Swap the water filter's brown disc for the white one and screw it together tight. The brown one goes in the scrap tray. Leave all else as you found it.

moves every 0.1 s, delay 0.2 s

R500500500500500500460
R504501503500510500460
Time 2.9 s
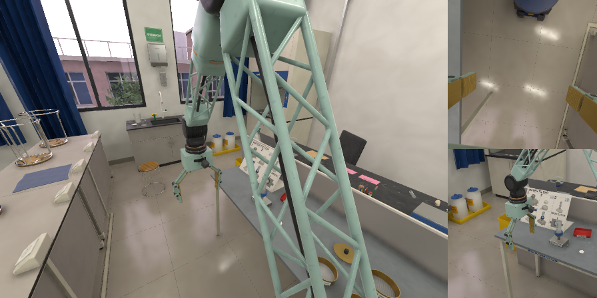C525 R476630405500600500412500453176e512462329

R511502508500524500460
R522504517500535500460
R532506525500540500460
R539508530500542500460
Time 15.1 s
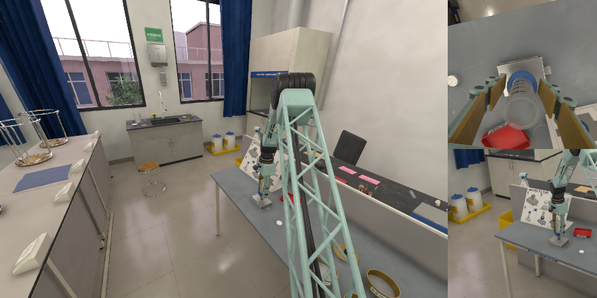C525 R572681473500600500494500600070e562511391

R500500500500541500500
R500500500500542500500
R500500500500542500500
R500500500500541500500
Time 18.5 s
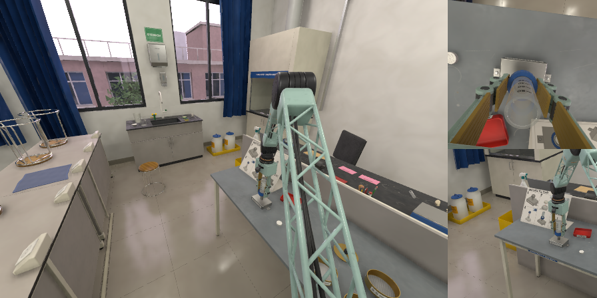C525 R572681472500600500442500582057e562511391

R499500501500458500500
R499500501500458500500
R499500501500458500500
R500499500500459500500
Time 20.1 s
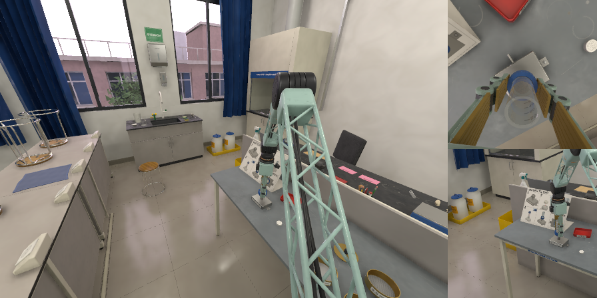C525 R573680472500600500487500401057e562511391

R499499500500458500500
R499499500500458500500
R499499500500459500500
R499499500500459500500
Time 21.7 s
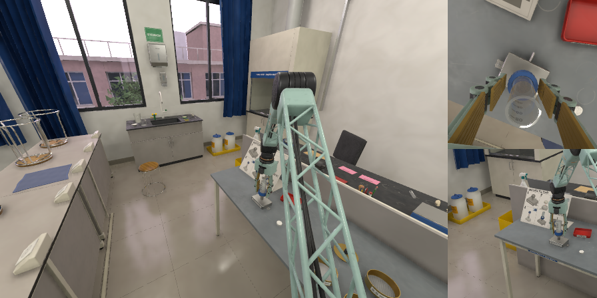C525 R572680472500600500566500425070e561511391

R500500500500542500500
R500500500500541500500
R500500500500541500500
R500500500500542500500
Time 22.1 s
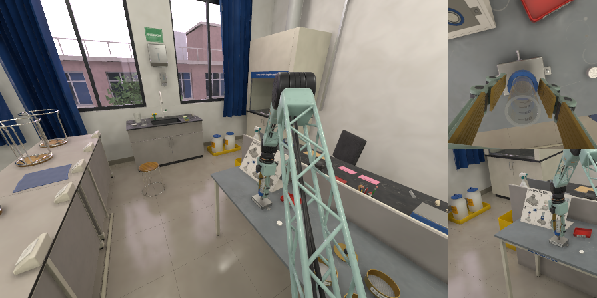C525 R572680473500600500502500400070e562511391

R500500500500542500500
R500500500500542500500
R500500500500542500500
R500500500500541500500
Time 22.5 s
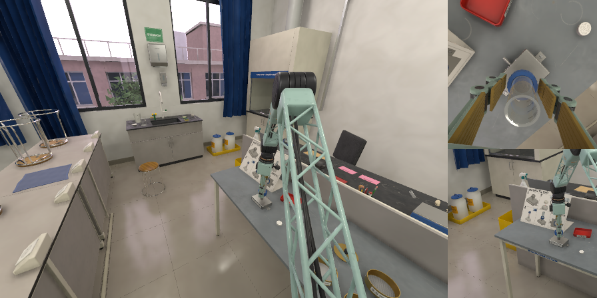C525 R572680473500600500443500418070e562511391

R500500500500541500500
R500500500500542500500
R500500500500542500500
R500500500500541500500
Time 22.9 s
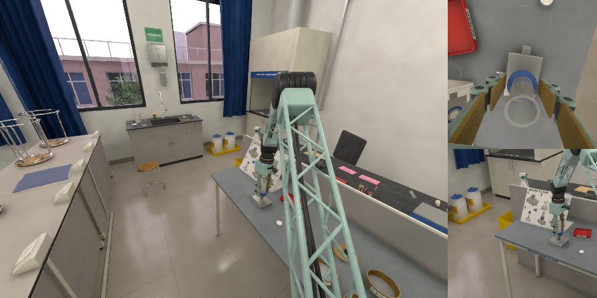C525 R572680473500600500406500466070e562511391

R500500500500541500500
R500500500500542500500
R500500500500542500500
R500500500500542500500
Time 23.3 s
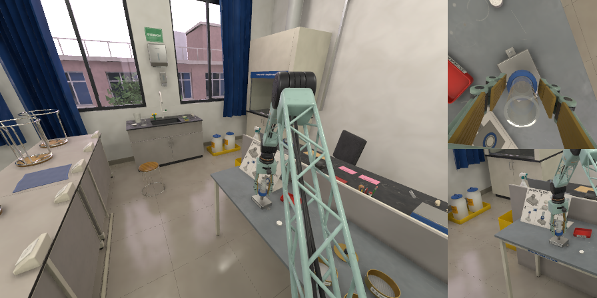C525 R572680473500600500404500526070e562511391

R500500500500542500500
R500500500500542500500
R500500500500541501500
R500500500500541501500
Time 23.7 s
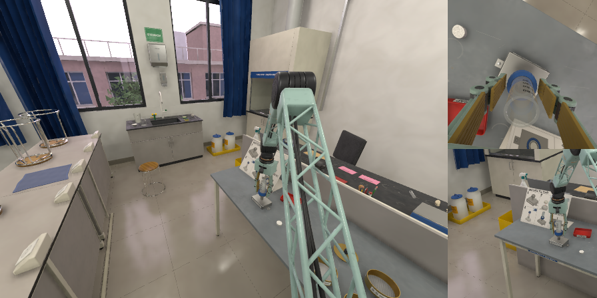C525 R572680473500600500432500573070e561511391

R500500500500542500500
R500500500500542500500
R500500500500541500500
R500500500500541500500
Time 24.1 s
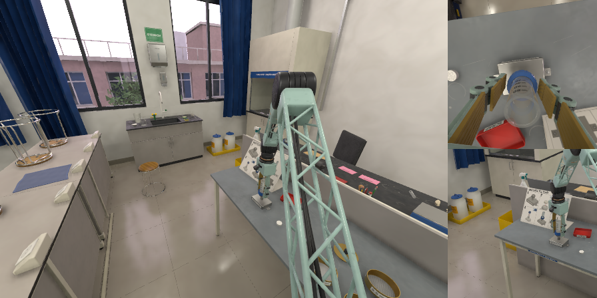C525 R572680473500600500494500600070e562511391

R499500500500541500500
R500500500500542500500
R500500500500542500500
R500500500500542500500
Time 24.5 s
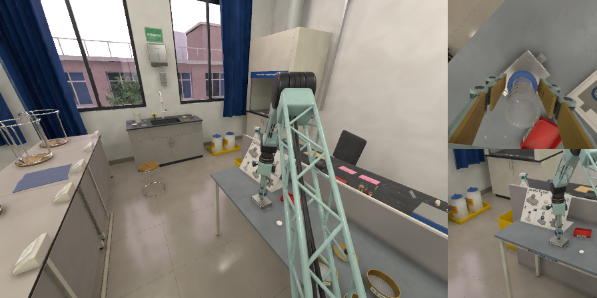C525 R572680473500600500553500585070e562511391

R500500500500541500500
R500500500500541500500
R500500500500542500500
R500500500500534500500
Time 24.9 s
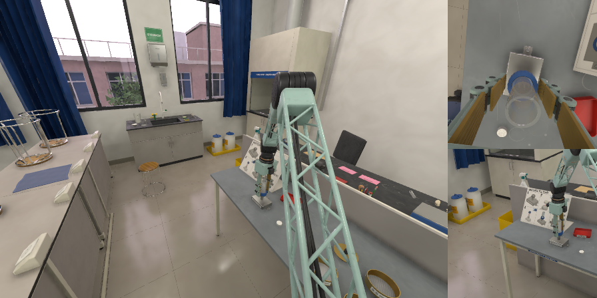C525 R572680473500600500592500539070e562511391

R500500500500518500500
hold
hold
R500500500500499500472
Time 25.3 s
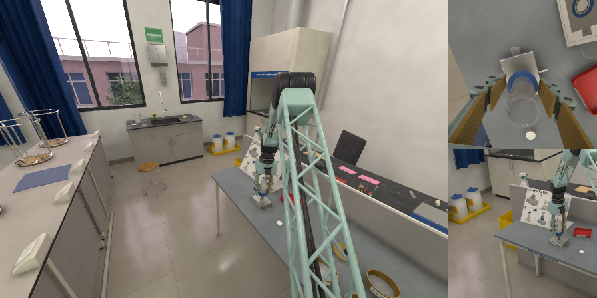C525 R572680473500600500600500507070e562511391

hold
hold
hold
hold
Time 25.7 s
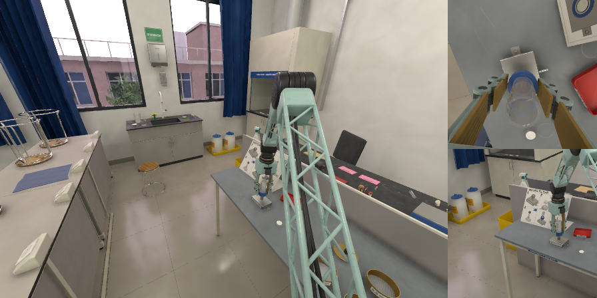C525 R572680473500600500600500508058e562511391

hold
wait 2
R499500500500483500500
R499500500500465500500
R499500500500458500500
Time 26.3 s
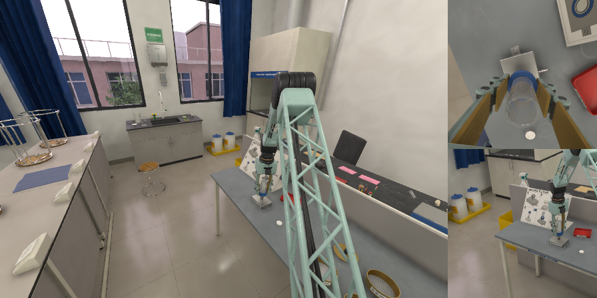C525 R572680473500600500599500517056e561511391

R500500500500458500500
R500500500500457500500
R499500500500457500500
R499500500500458500500
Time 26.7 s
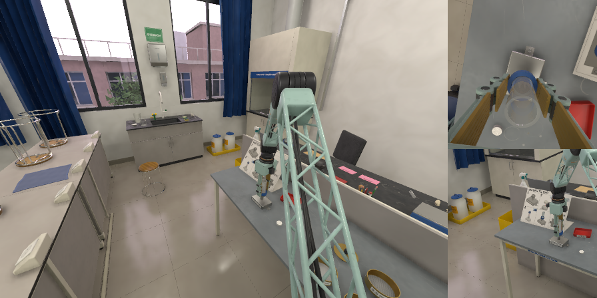C525 R573680473500600500576500565056e562511391

R499500500500459500500
R500500500500459500500
R500500500500458500500
R499500500500458500500
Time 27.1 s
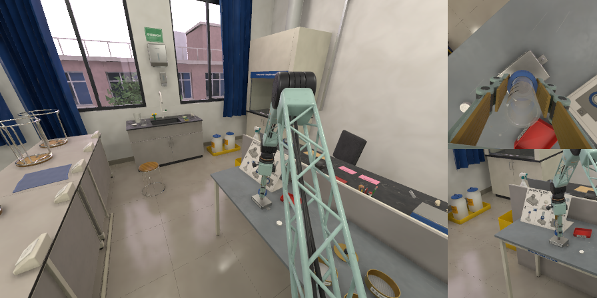C525 R572680472500600500516500599056e562511391

R499500500500458500500
R499500500500458500500
R500500500500459500500
R500500500500459500500
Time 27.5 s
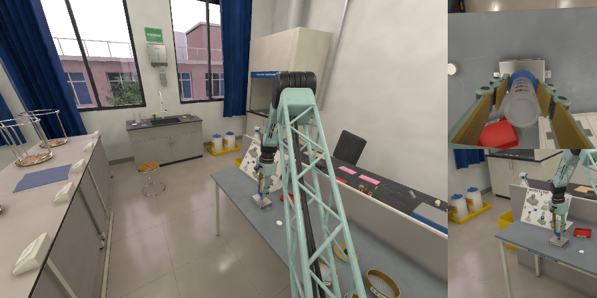C525 R572680472500600500455500589056e562511391

R499500500500458500500
R499500501500458500500
R499500501500458500500
R500500500500458500500
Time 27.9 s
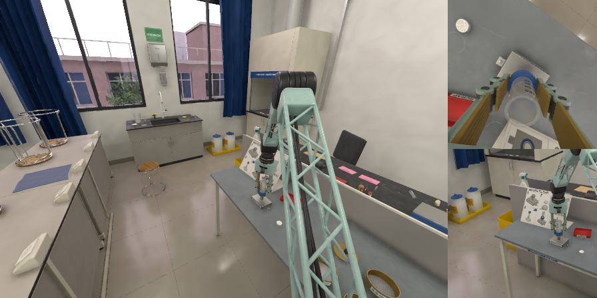C525 R572680472500600500412500547056e562511391

R499500500500458500500
R499500500500459500500
R499500501500458500500
R499500501500458500500
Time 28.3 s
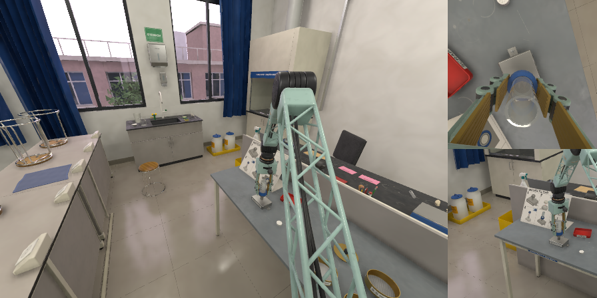C525 R572680472500600500400500495056e562511391

R499500501500458500500
R499500500500459500500
R499500500500458500500
R499500500500458500500
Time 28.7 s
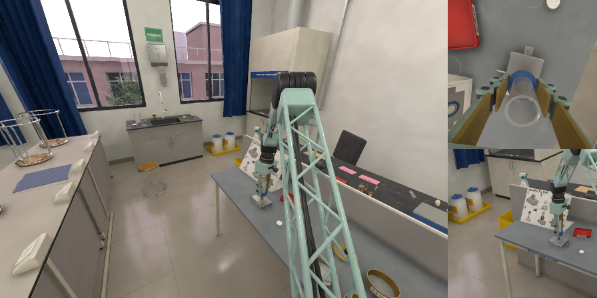C525 R572680472500600500422500438056e562511391

R499500500500458500500
R499500500500459500500
R499500500500458500500
R499500500500458500500
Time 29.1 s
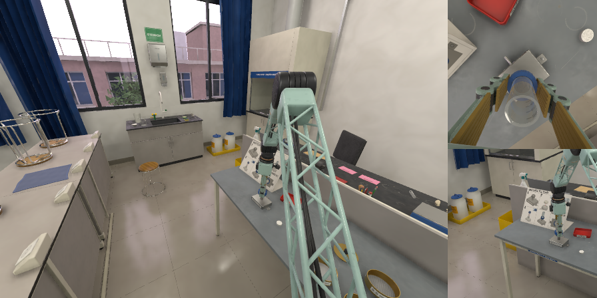C525 R573680472500600500473500404056e562511391

R499500500500458500500
R499500500500459500500
R499500500500459500500
R499500500500458500500
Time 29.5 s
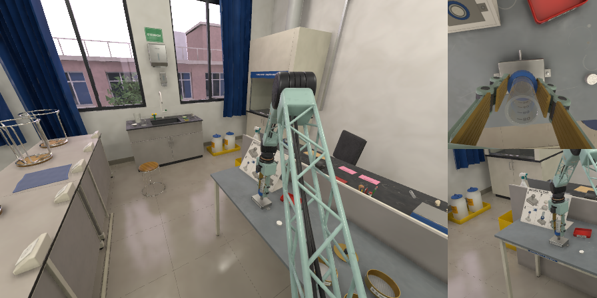C525 R573680472500600500534500406056e562511391

R499500500500458500500
R499500500500458500500
R499500500500463500513
R499500500500478500500
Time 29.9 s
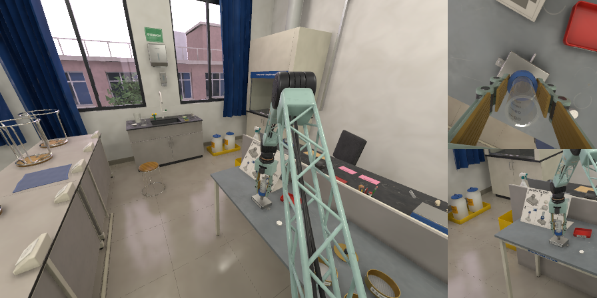C525 R572680473500600500582500442056e562511391

hold
hold
R501500500500506500500
R501500500500521500500
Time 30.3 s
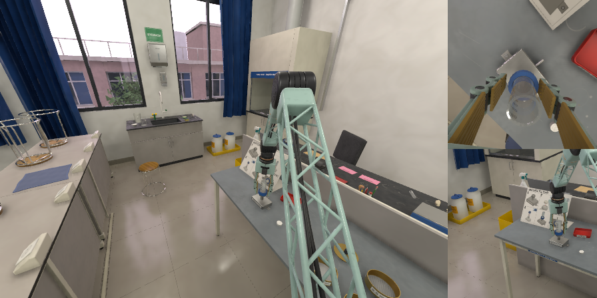C525 R572680473500600500594500467070e561511391

R500500500500535500500
R500500500500542500500
R500500500500542500500
R500500500500541500500
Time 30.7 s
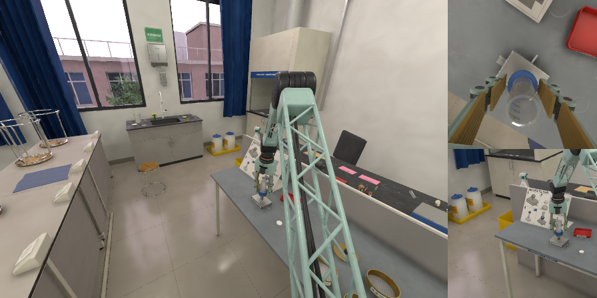C525 R572680473500600500571500430070e562511391

R500500500500542500500
R500500500500542500500
R500500500500542500500
R500500500500541500500
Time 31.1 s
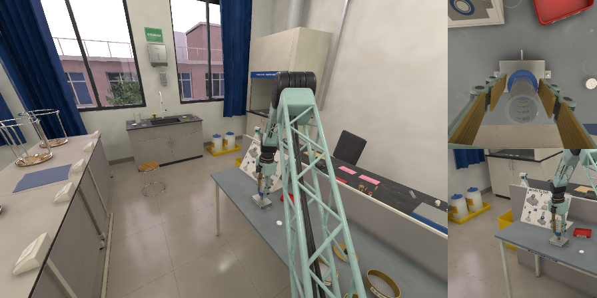C525 R572680473500600500517500402070e562511391

R500500500500541500500
R500500500500542500500
R500500500500542500500
R500500500500541500500
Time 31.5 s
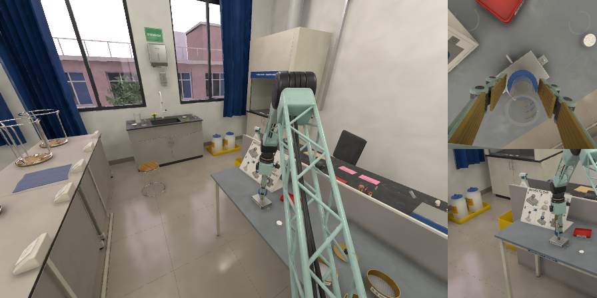C525 R572680473500600500465500406070e562511391

R500500500500541500500
R500500500500542500500
R500500500500539500500
R500500500500524500500
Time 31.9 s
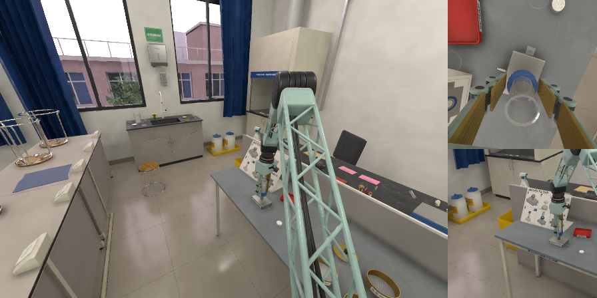C525 R572680473500600500413500451070e562511391

R500500500500509500500
hold
R500500500500499500472
hold
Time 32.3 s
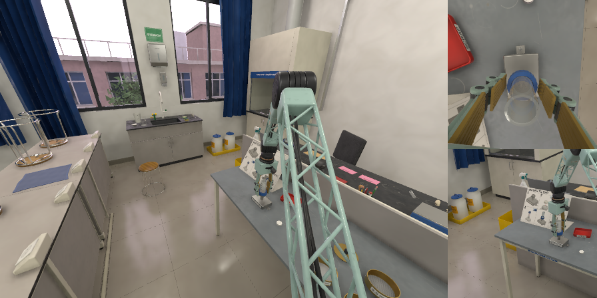C525 R572680473500600500404500472070e562511391

hold
hold
R499500500500497500500
R499500500500483500500
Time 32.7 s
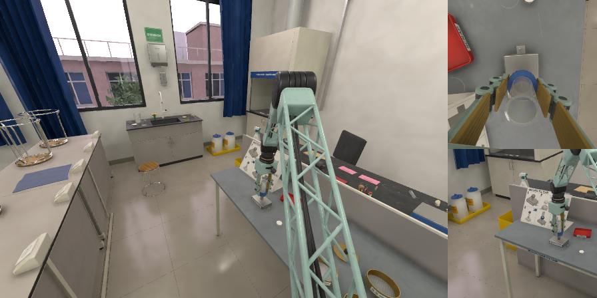C525 R573680473500600500404500471057e562511391

R499500500500467500500
R500500500500459500500
R500500500500458500500
R500500500500458500500
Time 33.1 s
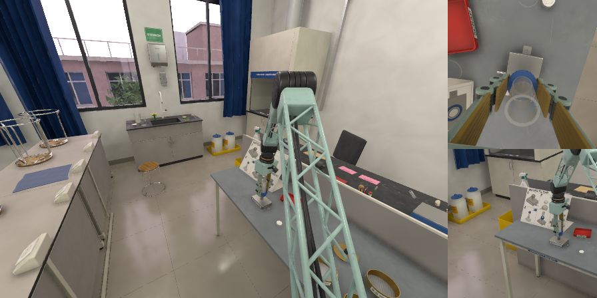C525 R572680473500600500423500436057e562510391

R499500500500458500500
R499500500500459500500
R499500500500458500500
R500500500500458500500
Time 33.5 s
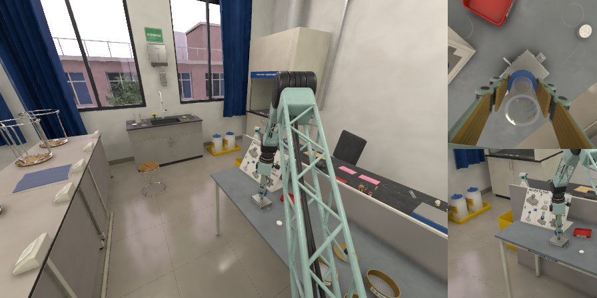C525 R572680473500600500474500403057e562510391

R500500500500458500500
R500500500500458500500
R499500500500459500500
R500500500500459500500
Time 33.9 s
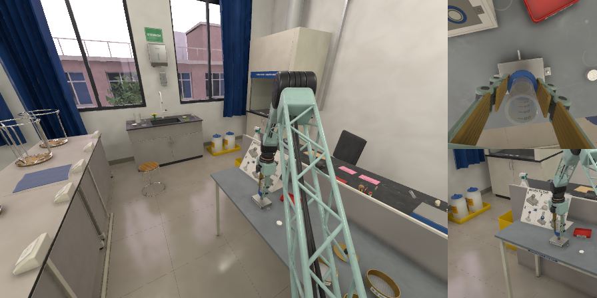C525 R572680472500600500535500406057e562510391

R500500500500459500500
R500500500500458500500
R500500500500459500513
R500500500500472500500
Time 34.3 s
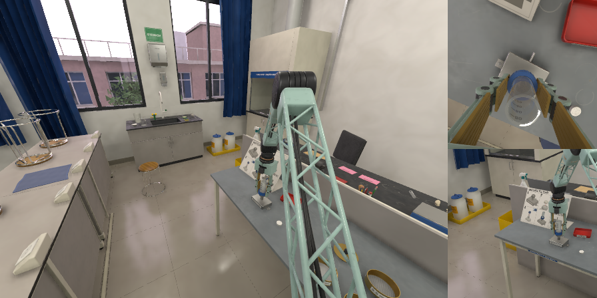C525 R572680472500600500578500438057e562511391

R500500500500489500500
hold
hold
hold
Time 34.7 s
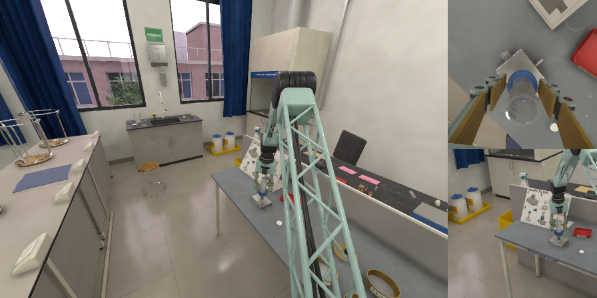C525 R572680472500600500594500466070e562511391

R500493500500501500500
R500485500500502500500
R500476500500502500500
R500474500500502500500
R500478501500503500500
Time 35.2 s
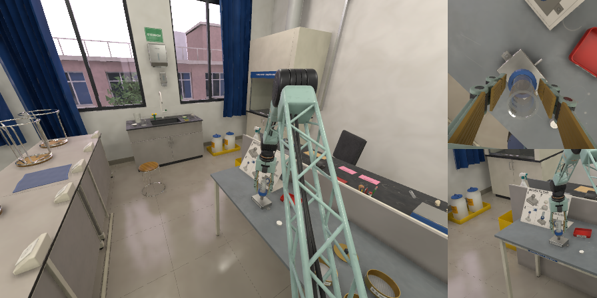C525 R572674472500600500593500464070e561507388

R500486500
R500494500
hold
hold
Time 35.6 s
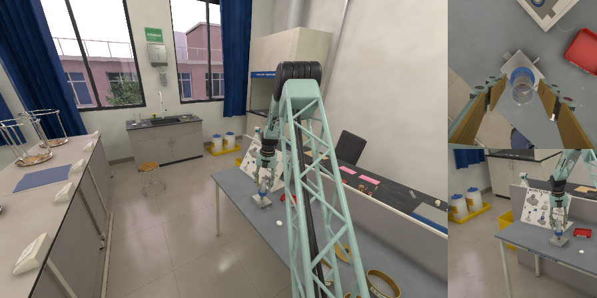C525 R572667472500600500592500462070e561503385

R500501501500501500460
R500500500500501500460
R500500500500500500460
hold
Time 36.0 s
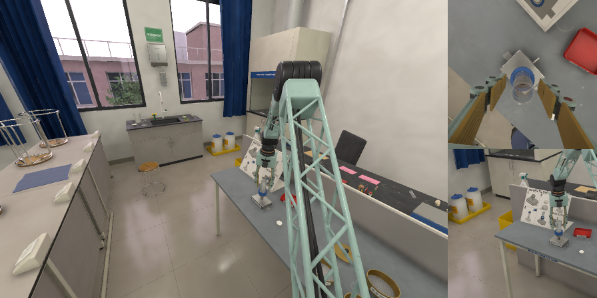C525 R572667473500600500592500461070e561504386

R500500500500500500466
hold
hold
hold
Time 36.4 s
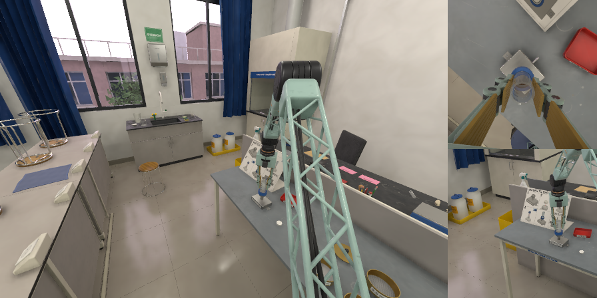C525 R572667472500600500592500461039e561504386

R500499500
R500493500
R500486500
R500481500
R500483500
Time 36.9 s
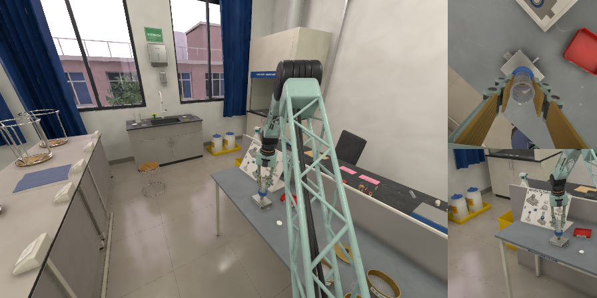C525 R572664473500600501592500461040e561502384

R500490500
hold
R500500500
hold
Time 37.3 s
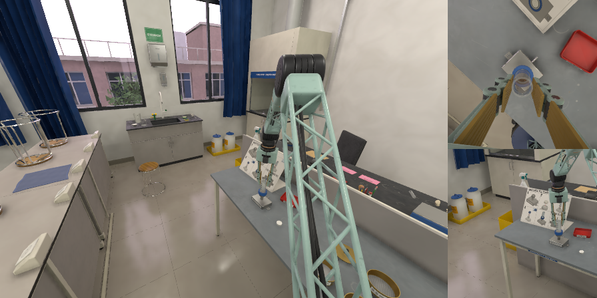C525 R572660473500600500592500461039e560500382

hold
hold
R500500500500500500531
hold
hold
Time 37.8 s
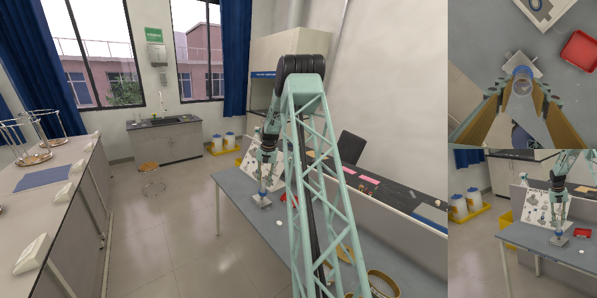C525 R572660473500600500592500461039e560500382

hold
hold
hold
R500504500500504500500
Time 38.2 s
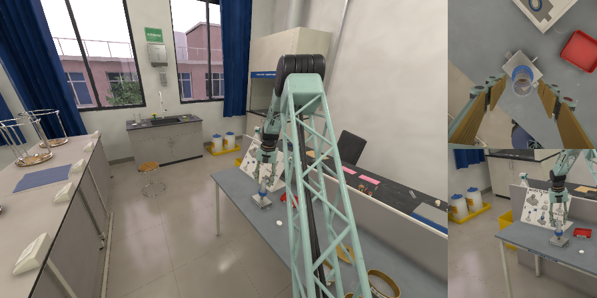C525 R572660473500600500592500461070e560500382

R500510500500511500500
R500520500500517500500
R500530500500519500500
R500535500500519500500
